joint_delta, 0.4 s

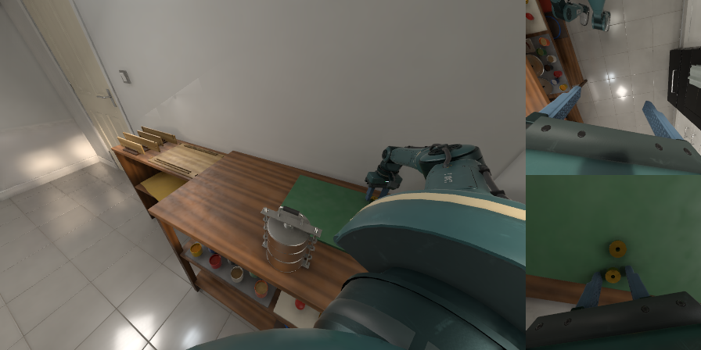R joints 61 84 -101 36 121 -66 -12, 239 -771 26, -2 0 -100, 68 74 -1, 42. L joints -21 127 34 110 124 -86 36, 388 309 334, 0 0 -100, 0 100 0, 110. Torso joints 423. Base. Head -38 36. Camera 98 -54 547, 64 -50 -59, -61 -79 0

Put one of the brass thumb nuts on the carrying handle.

R500500500500500500500458 B500500500
